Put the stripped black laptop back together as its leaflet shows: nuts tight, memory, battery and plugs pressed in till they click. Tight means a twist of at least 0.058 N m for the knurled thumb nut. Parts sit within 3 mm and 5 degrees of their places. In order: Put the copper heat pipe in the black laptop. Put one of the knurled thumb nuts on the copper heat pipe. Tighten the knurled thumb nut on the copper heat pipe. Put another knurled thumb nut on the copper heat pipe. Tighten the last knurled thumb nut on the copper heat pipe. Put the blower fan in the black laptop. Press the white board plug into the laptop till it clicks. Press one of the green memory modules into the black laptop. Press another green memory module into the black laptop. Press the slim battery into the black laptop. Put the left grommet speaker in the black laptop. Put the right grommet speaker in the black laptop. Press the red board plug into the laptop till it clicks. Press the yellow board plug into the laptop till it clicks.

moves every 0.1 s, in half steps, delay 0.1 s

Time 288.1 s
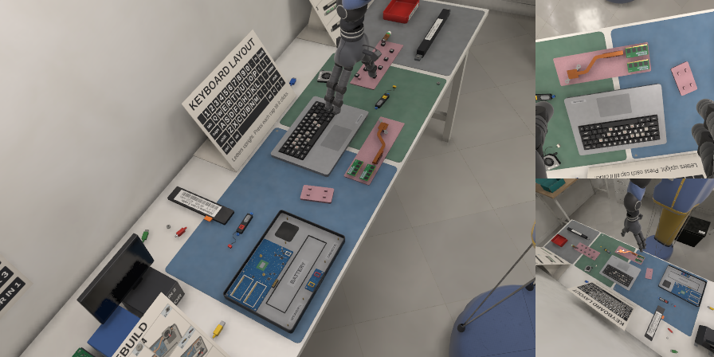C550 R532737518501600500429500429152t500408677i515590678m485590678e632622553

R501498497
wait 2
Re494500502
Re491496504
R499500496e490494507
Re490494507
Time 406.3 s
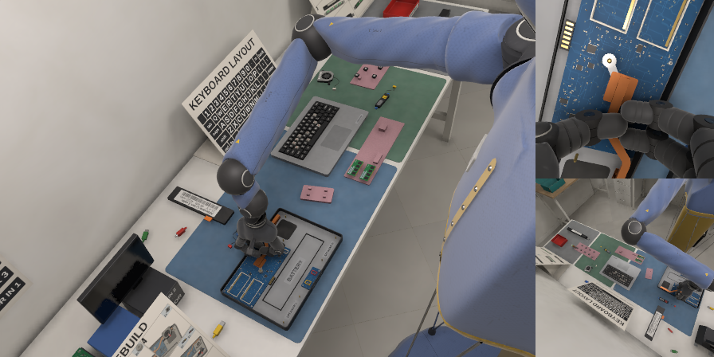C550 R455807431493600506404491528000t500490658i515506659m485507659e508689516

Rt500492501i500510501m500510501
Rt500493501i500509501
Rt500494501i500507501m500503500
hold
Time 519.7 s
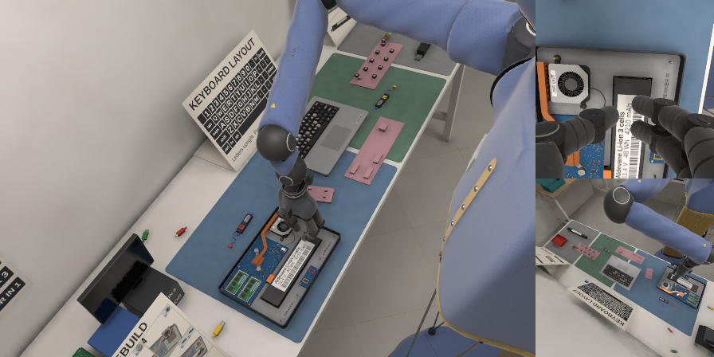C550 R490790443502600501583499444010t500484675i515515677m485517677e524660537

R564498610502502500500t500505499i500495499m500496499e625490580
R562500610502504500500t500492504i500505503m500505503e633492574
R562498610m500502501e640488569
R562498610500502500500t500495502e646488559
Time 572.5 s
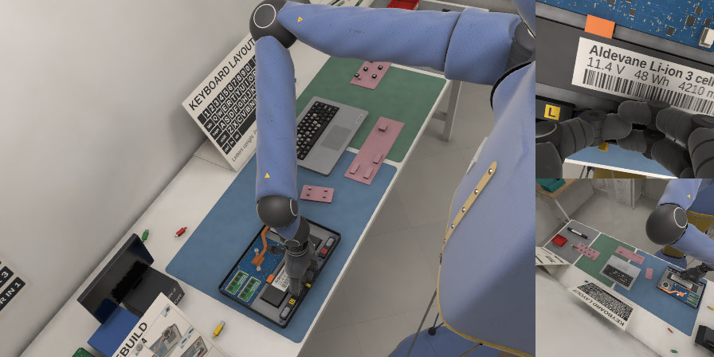C550 R484808407501600504538496592000t500495656i515503657m485503658e485661493

Rt500514491m500488493
hold
hold
hold
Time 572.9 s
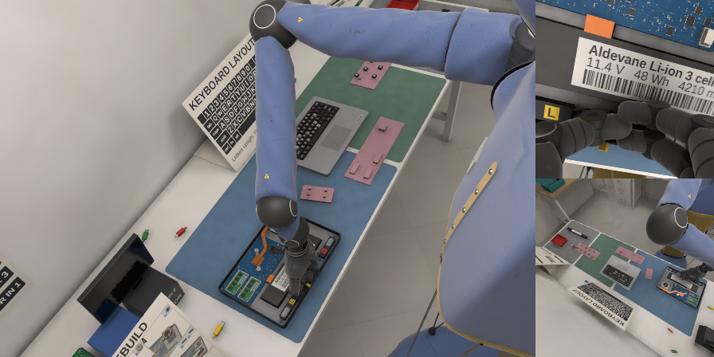C550 R484808407501600504538496592000t500495656i515503656m485503658e485661493

hold
hold
R499506494t500512492i500490496m500490494
R501500494t500503497i500499500m500499498
R501494496t500492501i500508502m500508501
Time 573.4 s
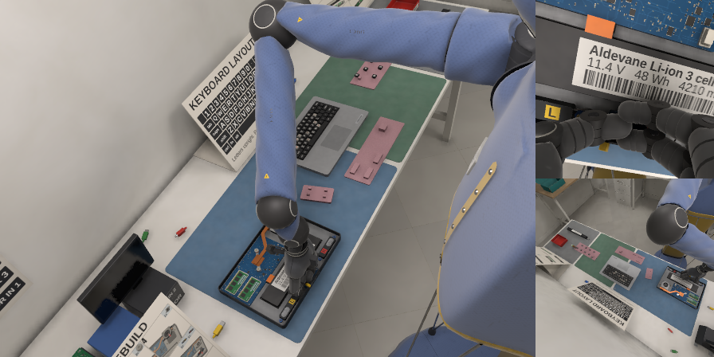C550 R484808407501600504538496592000t500495657i515503657m485503659e485661493

R501488496t500489502i500512503m500512501
R501484496505500503500t500490502
R501484494510500508500m500506501
R501486494512498510500
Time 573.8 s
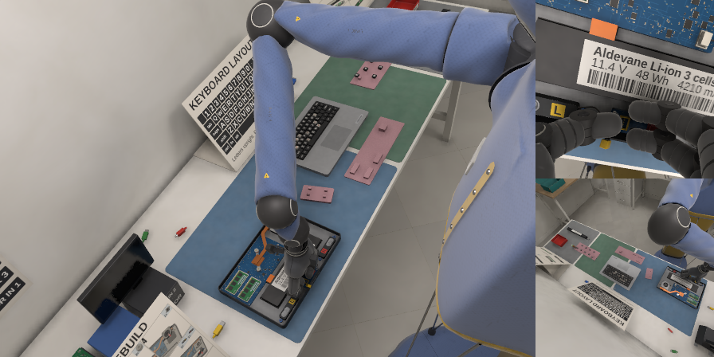C550 R484806406498600507538494592007t500484658i515514660m485514660e483659490

R499488494512498510500
hold
hold
hold
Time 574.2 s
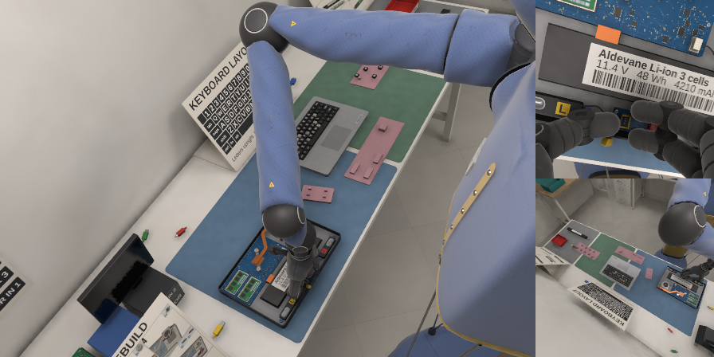C550 R484804406494599512538491592009t500484658i515515660m485515660e481658485

hold
hold
hold
hold
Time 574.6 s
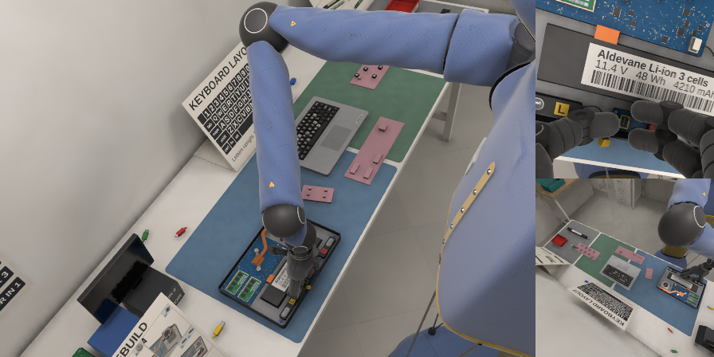C550 R484804406494599512538491592009t500484658i515515660m485515660e481658485

hold
hold
hold
hold
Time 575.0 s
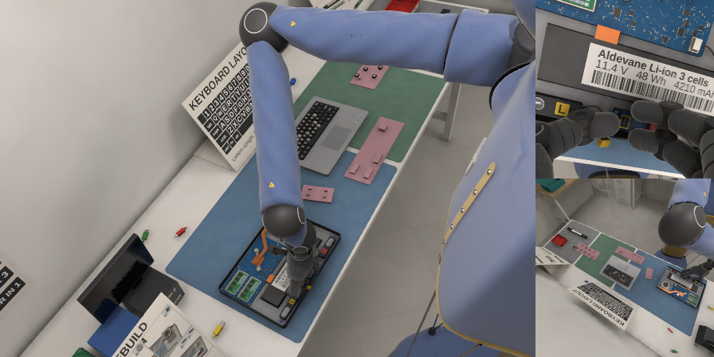C550 R484804406494599512538491592009t500484658i515515660m485515660e481658485

hold
hold
hold
hold
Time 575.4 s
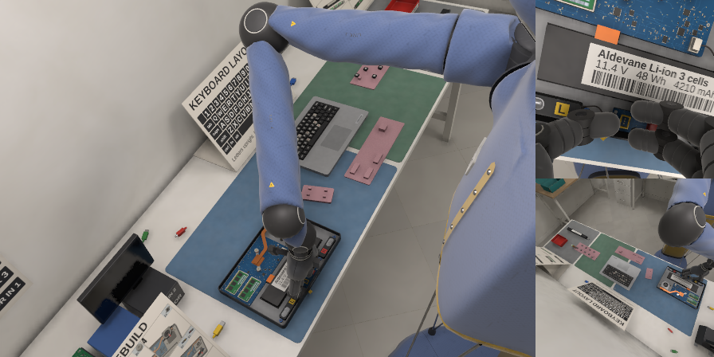C550 R484804406494599512538491592009t500484658i515515660m485515660e481658485

R504494489
R508490480
R509492472
R508496470
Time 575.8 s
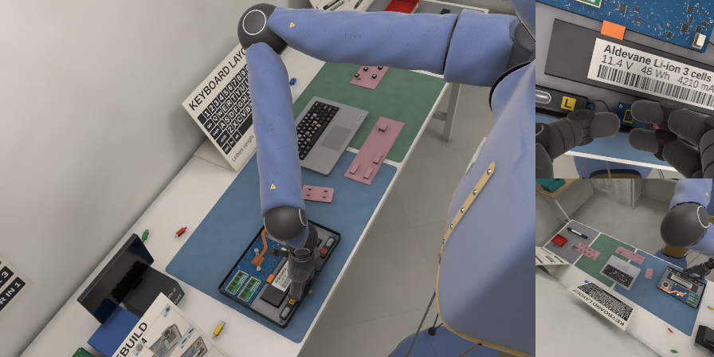C550 R485803403494599512538491592009t500484658i515515660m485515660e479658482

R509500472
R508504478500502500500
hold
R501500496
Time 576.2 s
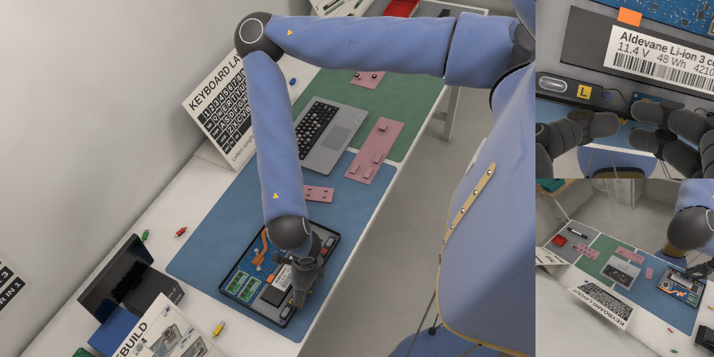C550 R486804399494599512538491592009t500484658i515515660m485515660e478659478

hold
hold
R502488498t500496500i500504500m500504500
R502476498t500489501i500510500m500511500
R502468498
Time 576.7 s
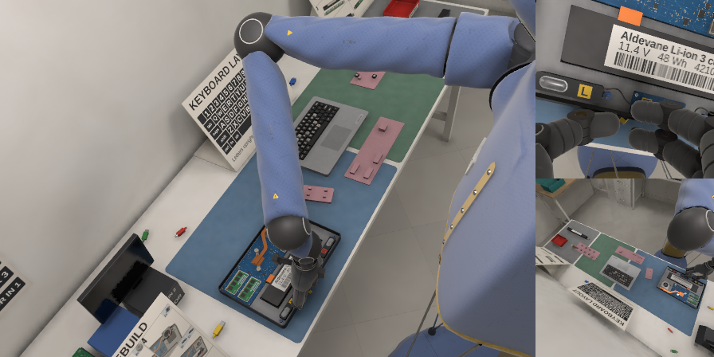C550 R486802399494599512538491592012t500482658i515517660m485516660e478658478

R502466498t500493500i500507500
R500470498
R500478498
R502488498
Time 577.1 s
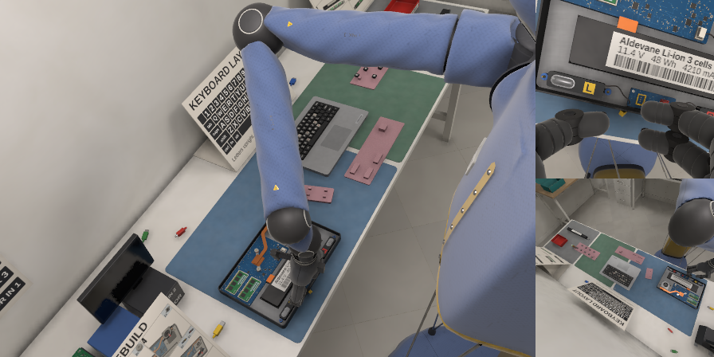C550 R486796399494599512538491592030t500473659i515525660m485525660e478653479

hold
hold
R500508498t500506500i500496500m500496500e498500498
R500518498t500507500i500489500m500490500e500510498
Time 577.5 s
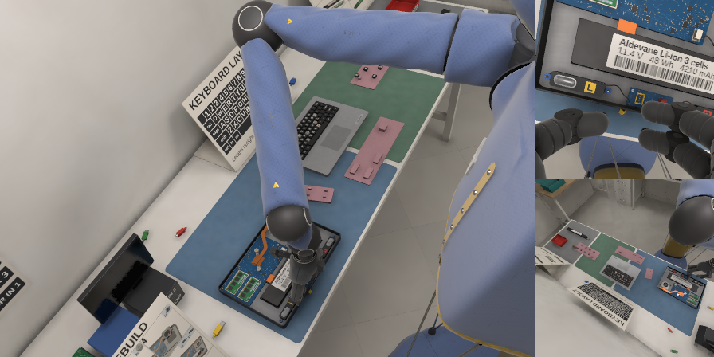C550 R486796399494599512538491592030t500473659i515526660m485525660e478652478

R499526496i500495500
R502532498t500503500i500495500m500495500
R500526498t500502500i500496500m500497500
R500518498t500502500
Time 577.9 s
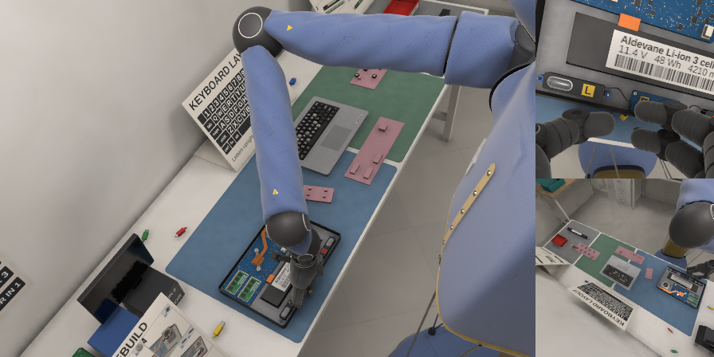C550 R486801399494599512538491592016t500479659i515519660m485517660e478656478

R500508498t500503500
Rt500501499i500499499m500498499
Rt500503498i500497498m500496499
Rt500501500i500499500m500499500
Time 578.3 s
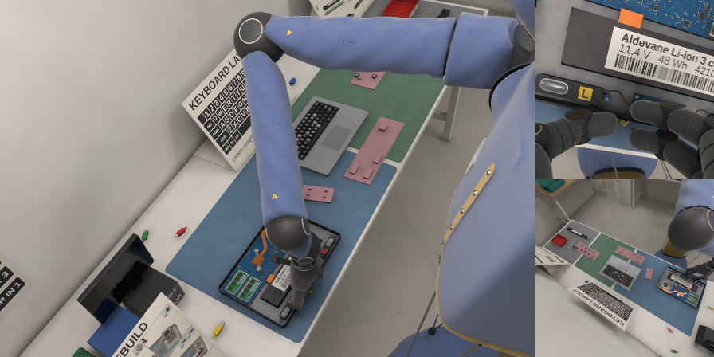C550 R486804399494599512538491592011t500482659i515515660m485515660e478659477

Rt500502499i500498499m500499499 B499500499
Rt500501501i500502501m500502501 B492502492
B479506479
Rt500500501 B465510466
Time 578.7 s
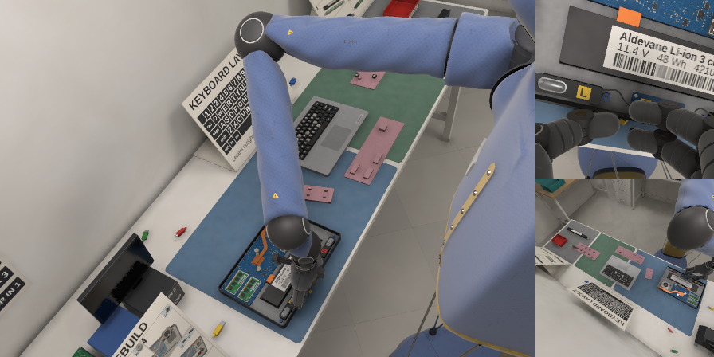C550 R487804399494599512539491592007t500484658i515513659m485513659e480659478

B455513456
B449515449
B447516447
R496502499 B451515450
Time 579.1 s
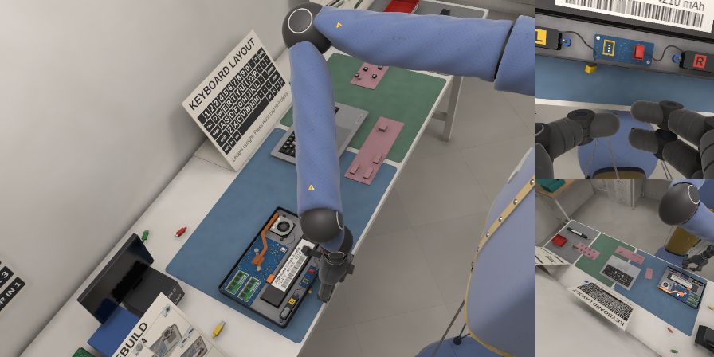C550 R512803401496599513552491585009t500484658i515515660m485515660e520659480

B459512458
B470508470
B484504485
hold
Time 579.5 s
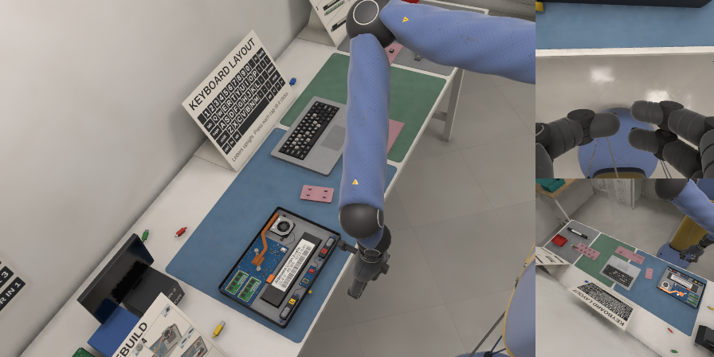C550 R529804401497599513562491578009t500484658i515515660m485515660e542659479

hold
hold
hold
R501494493500510500500
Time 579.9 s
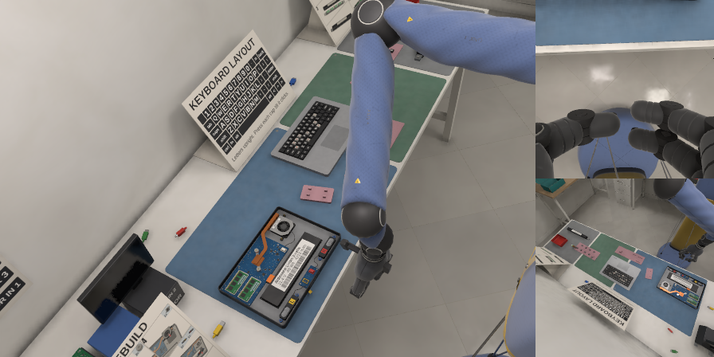C550 R528804402498599513562491578009t500484658i515515660m485515660e543659479

R494494496499522498500
R487492497497534495500
R483490497495546494500
R478488496494558492500
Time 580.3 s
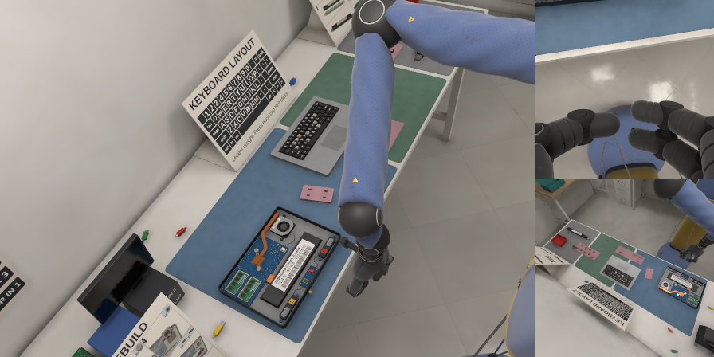C550 R528803401501599512573491568009t500484658i515515660m485515660e543660480

R476486496492564493500
R475484495490568494500e530516534
R478486496488570495500e533516535
R478486496489570496500e541522542
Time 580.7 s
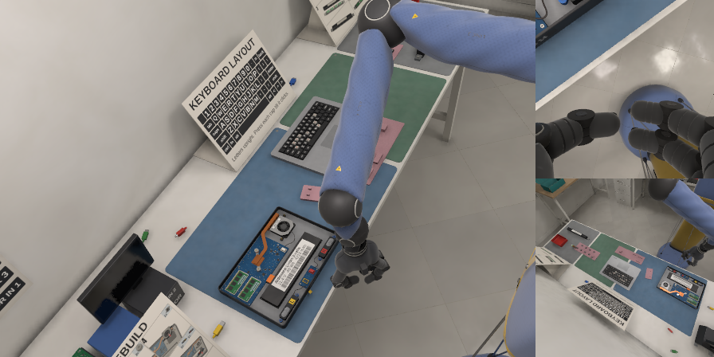C550 R522800400511599501597489520009t500484658i515515660m485515660e549663487

R476484496488570499500
R478484496488570499500
R479486495487570500500
R478486496488570504500
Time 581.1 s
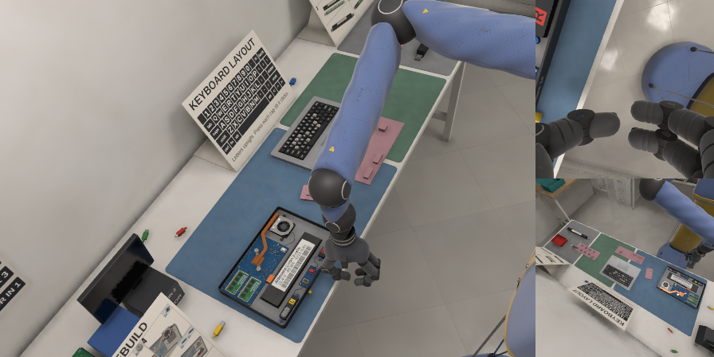C550 R517797399510599487594487468009t500484658i515515660m485515660e560670497

R479488495487570506500e560534544
R479490495486570507500
R481492494485568510500
R481494494485568514500
